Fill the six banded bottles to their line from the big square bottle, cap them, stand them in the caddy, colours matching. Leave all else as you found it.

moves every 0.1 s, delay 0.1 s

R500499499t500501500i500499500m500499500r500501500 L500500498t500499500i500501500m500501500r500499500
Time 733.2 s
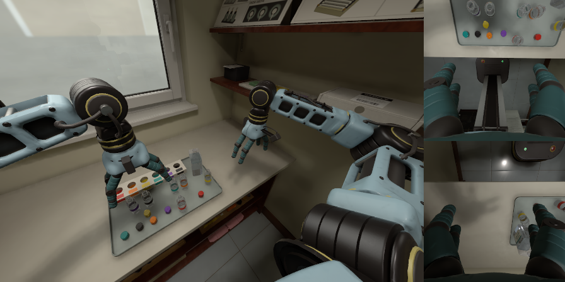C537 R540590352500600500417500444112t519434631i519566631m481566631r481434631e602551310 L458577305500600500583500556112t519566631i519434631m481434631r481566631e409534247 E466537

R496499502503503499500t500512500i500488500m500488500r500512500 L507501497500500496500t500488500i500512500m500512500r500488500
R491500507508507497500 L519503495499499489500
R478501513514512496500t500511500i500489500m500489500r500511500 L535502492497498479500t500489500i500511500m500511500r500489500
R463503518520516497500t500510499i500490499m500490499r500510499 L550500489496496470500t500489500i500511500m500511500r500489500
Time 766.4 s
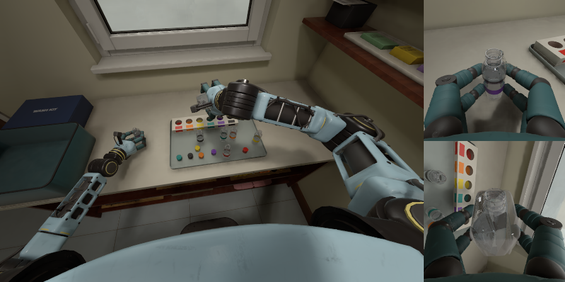C556 R503587350471560575475420554050t519467631i519533631m481533631r481467631e591576302 L414644352516537592599501483023t519518630i519480630m481478630r481521631e401606226 E492556

hold
Lt500487495i500521491m500523491r500478491
Lt500498499i500508497m500509497r500492497
L500499498t500511501i500492500m500493500r500507500
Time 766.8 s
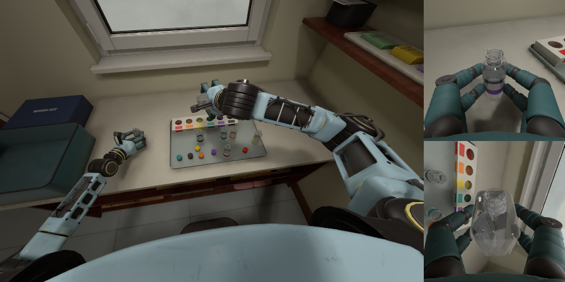C556 R503587350471560575475420554050t519467631i519533631m481533631r481467631e591576302 L414644352516537592599501483023t519519630i519480630m481478630r481521631e401606226 E492556

Lt500515501i500487501m500488501r500513501
Lt500515501i500485501m500486501r500514501
L501499499t500508500i500490500m500491500r500510500
Lt500502500i500496500m500496500r500504500
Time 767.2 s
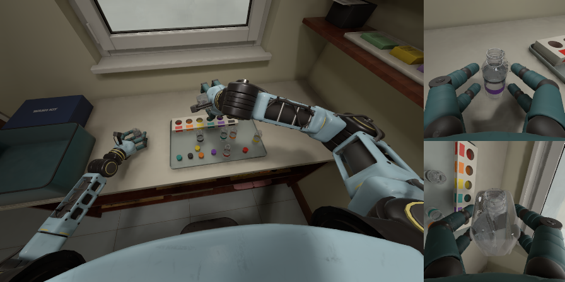C556 R503587350471560575475420554050t519467631i519533631m481533631r481467631e591576302 L414644351516537592599501483050t519534631i519468631m481467631r481533632e401606226 E492556

hold
Lr500499500
L500499498
L500496492m500501500
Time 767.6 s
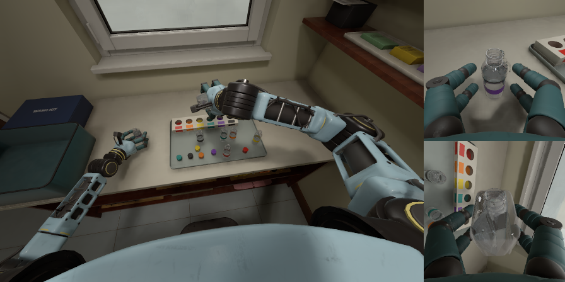C556 R503587350471560575475420555050t519467631i519533631m481533631r481467631e591576302 L414644352516537592599501483052t519534631i519466631m481465631r481535631e401606226 E492556

L498492481
L500485473
L505478471
L516472476501501500500
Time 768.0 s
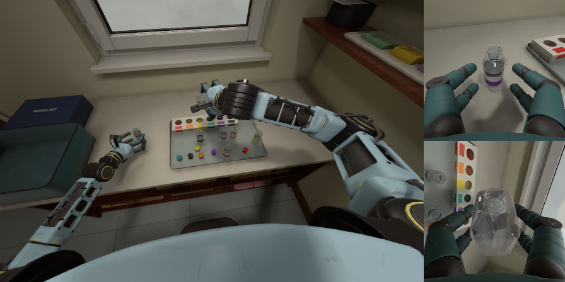C556 R499584350471560575475420555050t519467631i519533631m481533631r481467631e587573301 L410638346516537592599500483052t519534631i519466631m481466631r481534631e396602220 E492556

L530469485501502500500
L546472492502502500500
L561480497502503499500
L572488498503503499500
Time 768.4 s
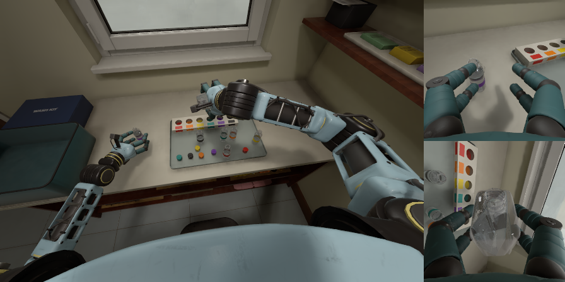C556 R503587350471560575475420555050t519467631i519533631m481533631r481467631e591576302 L425632341517536592598501481052t519534631i519466631m481466631r481534631e407609214 E492556

L578493498503504499500
L580496498503504499500e556521503
L580497498503504499500
L579501498503504499500
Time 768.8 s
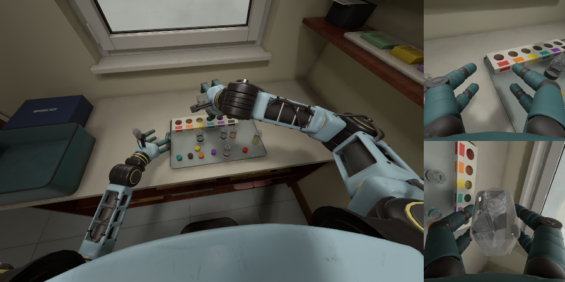C556 R503587350471560575475420555050t519467631i519533631m481533631r481467631e591576302 L451630340521533592597500478052t519534631i519466631m481466631r481534631e426618214 E492556

L577505498503504499500
L570512498502504499500
L559520498502504499500
L544524498
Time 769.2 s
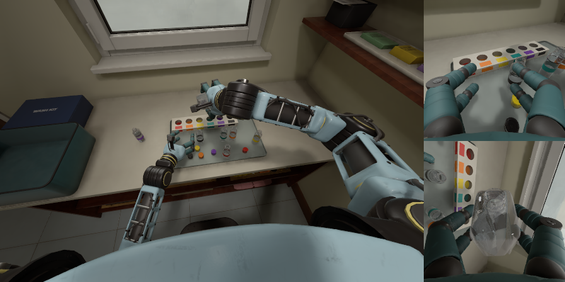C556 R503587350471560575475420555050t519467631i519533631m481533631r481467631e591576302 L476632340525530592596500474052t519534631i519466631m481466631r481534631e445621214 E492556

L529523498
L517517498
L508510498
hold
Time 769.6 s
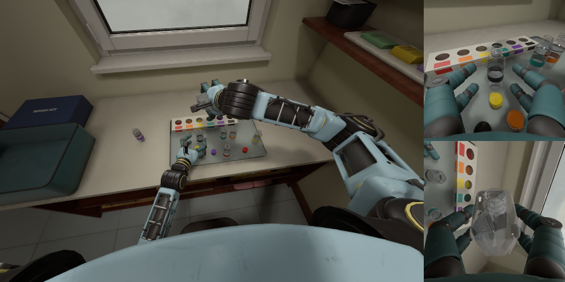C556 R503587350471560575475420555050t519467631i519533631m481533631r481467631e591576302 L486639340527529592596500472052t519534631i519466631m481466631r481534631e453620215 E492556

hold
hold
hold
hold
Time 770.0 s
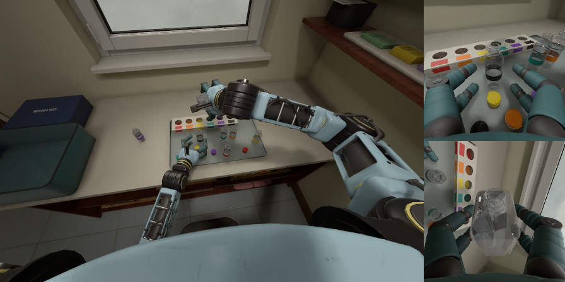C556 R503587350471560575475420555050t519467631i519533631m481533631r481467631e591576302 L487640340527530592596500472052t519534631i519466631m481466631r481534631e454620215 E492556

hold
hold
hold
hold
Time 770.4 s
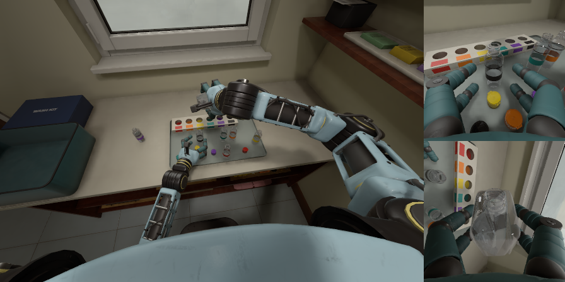C556 R503587350471560575475420555050t519467631i519533631m481533631r481467631e591576302 L487640340527530592596500472052t519534631i519466631m481466631r481534631e454620215 E492556

hold
hold
L502502508t500495500i500505500m500505500r500495500
L504505516
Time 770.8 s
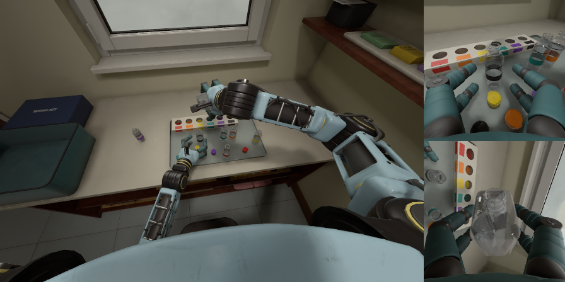C556 R503587350471560575475420555050t519467631i519533631m481533631r481467631e591576302 L487640340527530592596500472052t519534631i519466631m481466631r481534631e454620215 E492556

L506506521t500495500i500505500m500505500r500495500
L505506519i500505499m500505499r500495499
L503503512t500493499i500510498m500510498r500489498
L501501505t500499500i500501500m500501500r500499500
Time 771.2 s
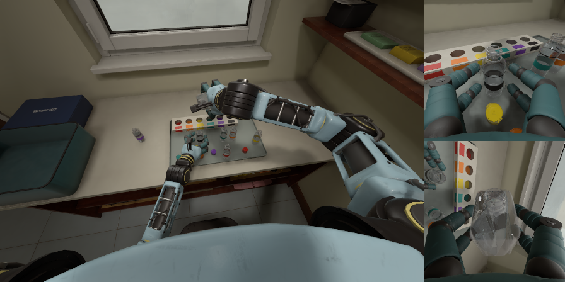C556 R503587350471560575475420555050t519467631i519533631m481533631r481467631e591576302 L489642347527529592596500472041t519529631i519472631m481472631r481528631e455621221 E492556

Lt500501500m500498501
hold
hold
Lm500499500
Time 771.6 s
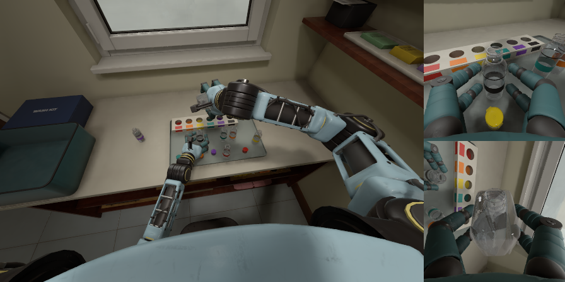C556 R503587350471560575475420554050t519467631i519533631m481533631r481467631e591576302 L489643347527530592596500472039t519528631i519472631m481472631r481527631e456621223 E492556

Lr500501500
hold
hold
hold
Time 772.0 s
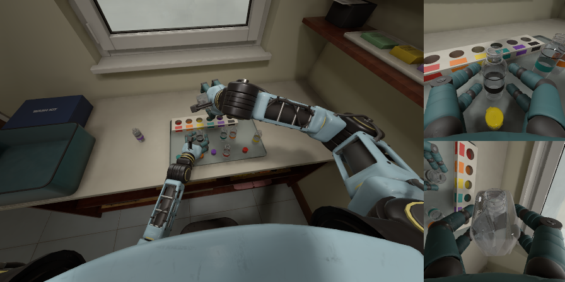C556 R503587350471560575475420555050t519467631i519533631m481533631r481467631e591576302 L489643347527530592596500472040t519528631i519472631m481472631r481528631e456621223 E492556

hold
hold
hold
Lt500495500i500505500m500505500r500495500
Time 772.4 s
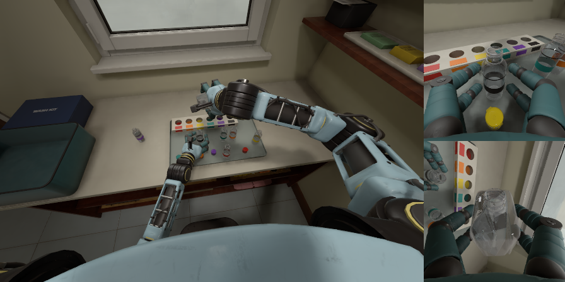C556 R503587350471560575475420555050t519467631i519533631m481533631r481467631e591576302 L489643347527530592596500472040t519528631i519472631m481472631r481528631e456621223 E492556

hold
Lt500495500m500505500r500495500
Lt500495500i500505500m500505500r500495500
Lt500495500i500505500m500505500r500495500
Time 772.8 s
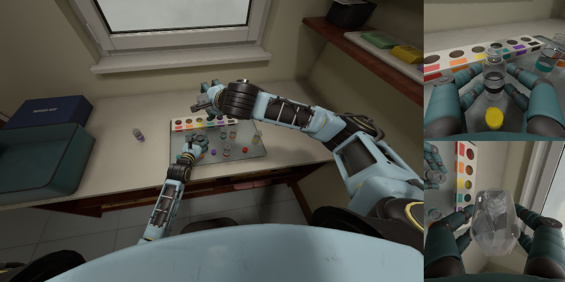C556 R503587350471560575475420555050t519467631i519533631m481533631r481467631e591576302 L489643347527530592596500472031t519524631i519476631m481476631r481524631e456621223 E492556

Lt500499500i500501500m500501500r500499500
Lt500494498i500509497m500510497r500490497
Lt500488496i500519493m500520493r500481493
Lt500483493i500526488m500527488r500473488
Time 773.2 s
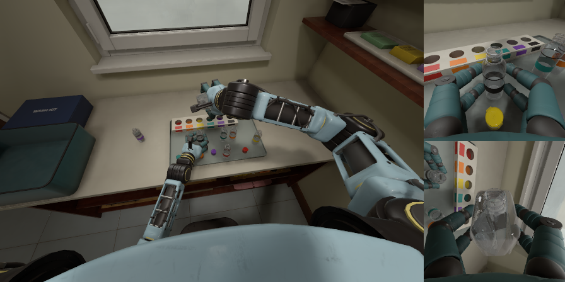C556 R503587350471560575475420555050t519467631i519533631m481533631r481467631e591576302 L489643347527530592596500472027t519521631i519478631m481478631r481522631e456621223 E492556

Li500525490m500526489r500475489
hold
hold
hold
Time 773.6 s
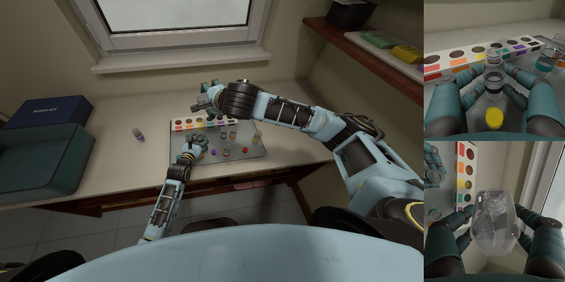C556 R503587350471560575475420555050t519467631i519533631m481533631r481467631e591576302 L489643347527530592596500472024t519520630i519480630m481479631r481521630e456621223 E492556

hold
L500498499
L499487498500502500500
L499472496500504500500
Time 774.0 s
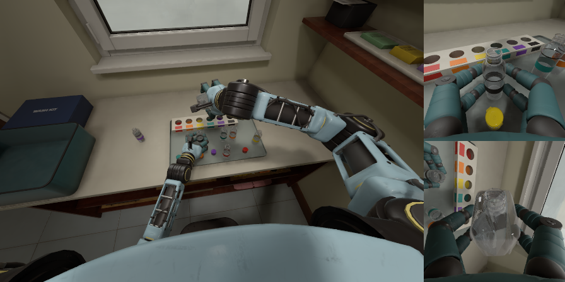C556 R503587350471560575475420555050t519467631i519533631m481533631r481467631e591576302 L489642347527530592596500472024t519520630i519480630m481479631r481521630e456621223 E492556

L497455490498511501500e464504506
L496442484497518502500e441503515
L495436480496525502500
R499499499500500499500 L496435478496528502500
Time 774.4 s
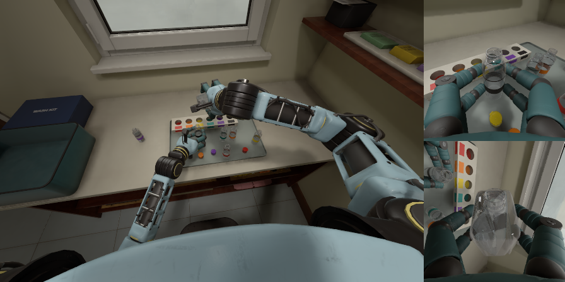C556 R502587350471560575475420554050t519467631i519533631m481533631r481467631e591576302 L488627344539532586591500459024t519520630i519480630m481479631r481521630e446622224 E492556

L499440481497525502500
L503448487498520501500
R501498498 L508460496499512501500
L511472504
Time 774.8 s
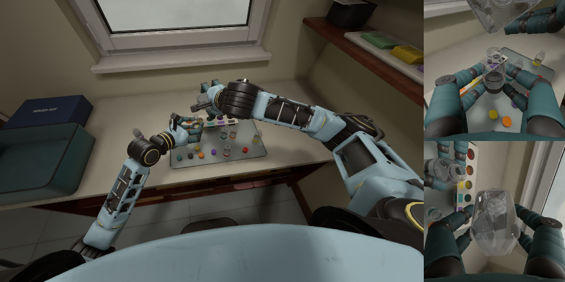C556 R499584350471560574475420555050t519467631i519533631m481533631r481467631e587573301 L485604338559536572577500436024t519520630i519480630m481479631r481521630e422615234 E492556

L510484505500503500500
hold
hold
hold
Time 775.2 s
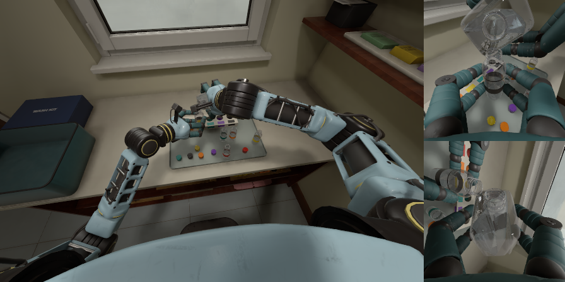C556 R499584350471560574475420555050t519467631i519533631m481533631r481467631e587572301 L487599340562537570575500434024t519520630i519480630m481479631r481521630e421614241 E492556

hold
hold
hold
hold
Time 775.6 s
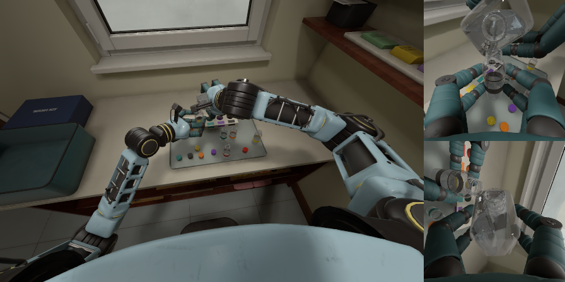C556 R503587350471560574475420555050t519467631i519533631m481533631r481467631e591576302 L491603340562536570575500434024t519520630i519480630m481479631r481521630e426618242 E492556

hold
hold
hold
hold
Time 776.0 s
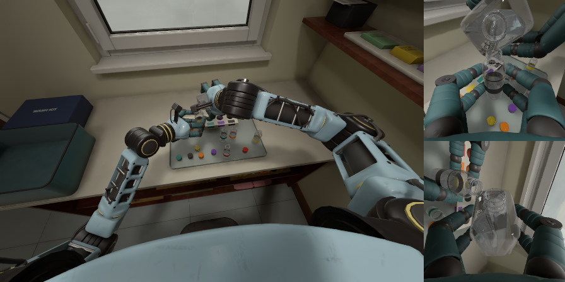C556 R503587350471560574475420555050t519467631i519533631m481533631r481467631e591576302 L491603340562536570575500434024t519520630i519480630m481479631r481521630e426618242 E492556

hold
hold
hold
hold
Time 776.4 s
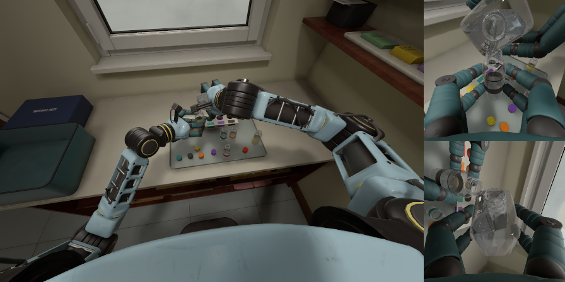C556 R499584350471560574475420555050t519467631i519533631m481533631r481467631e587572301 L487599340562536570575500433024t519520630i519480630m481479631r481521630e422614241 E492556

hold
hold
hold
hold
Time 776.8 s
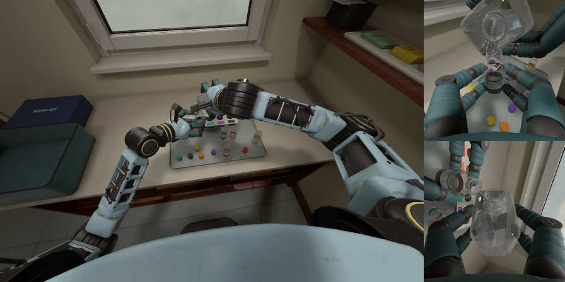C556 R503587350471560574475420555050t519467631i519533631m481533631r481467631e591576302 L491603340562536570575500434024t519520630i519480630m481479631r481521630e426618242 E492556

hold
hold
hold
hold
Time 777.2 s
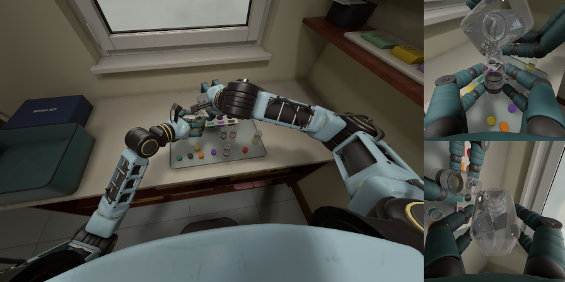C556 R503587350471560574475420555050t519467631i519533631m481533631r481467631e591576302 L491603340562536570575500434024t519520630i519480630m481479631r481521630e426618242 E492556

hold
Lt500486495m500525489
hold
hold
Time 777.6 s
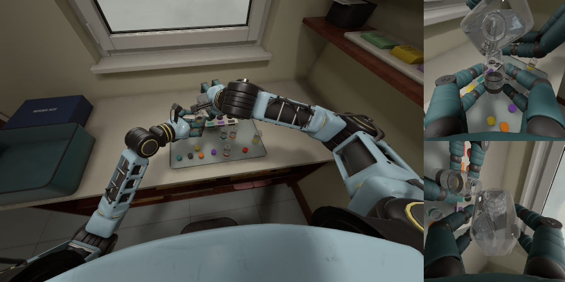C556 R503587350471560574475420555050t519467631i519533631m481533631r481467631e591576302 L491603340562536570575500434024t519520630i519480630m481479631r481521630e426618242 E492556

hold
hold
hold
hold
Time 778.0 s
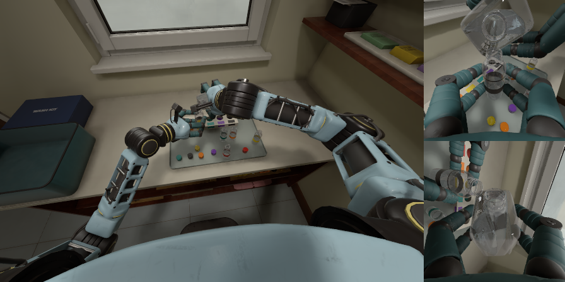C556 R503587350471560574475420555050t519467631i519533631m481533631r481467631e591576302 L491603340562536570575500434024t519520630i519480630m481479631r481521630e426618242 E492556

hold
hold
hold
hold
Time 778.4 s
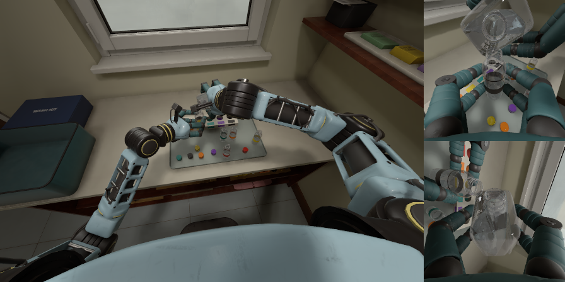C556 R503587350471560574475420555050t519467631i519533631m481533631r481467631e591576302 L491603340562536570575500434024t519520630i519480630m481479631r481521630e426618242 E492556

hold
hold
hold
hold
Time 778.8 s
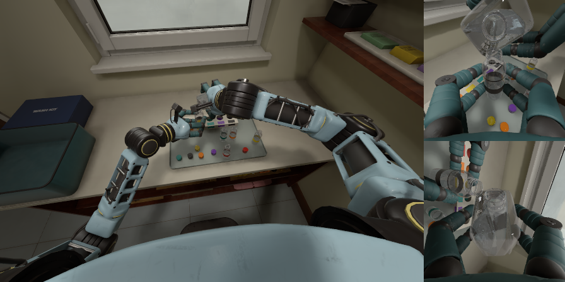C556 R503587350471560574475420555050t519467631i519533631m481533631r481467631e591576302 L491603340562536570575500434024t519520630i519480630m481479631r481521630e426618242 E492556

hold
hold
hold
hold
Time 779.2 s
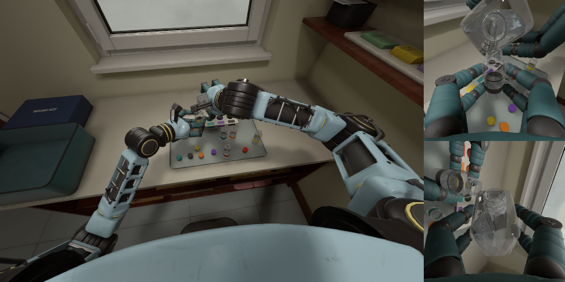C556 R503587350471560574475420555050t519467631i519533631m481533631r481467631e591576302 L491603340562536570575500434024t519520630i519480630m481479631r481521630e426618242 E492556

R500501498503500498500
R500503498505500495500
R500502498506500494500
R501499499506500494500
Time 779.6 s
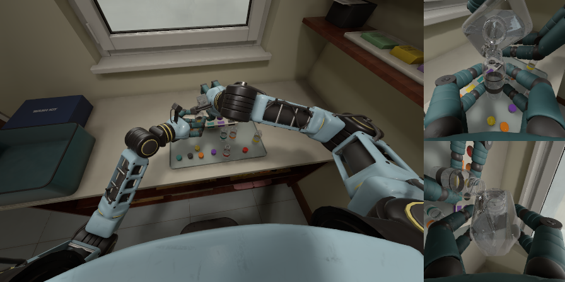C556 R503588350473559576472420552050t519467631i519533631m481533631r481467631e591576302 L491603340562536570575500434024t519520630i519480630m481479631r481521630e426618242 E492556

R501497499505500495500
hold
hold
hold
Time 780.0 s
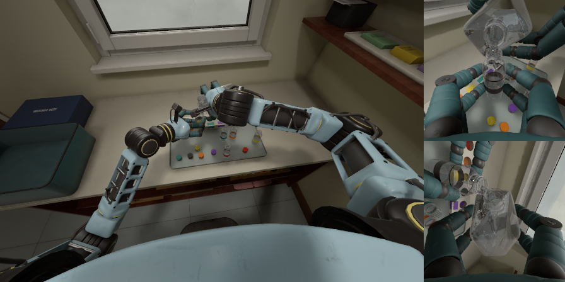C556 R503588350476557579468419549050t519467631i519533631m481533631r481467631e590576303 L491603340562536570575500434024t519520630i519480630m481479631r481521630e426618242 E492556

hold
R500499499501500499500
hold
R500498498
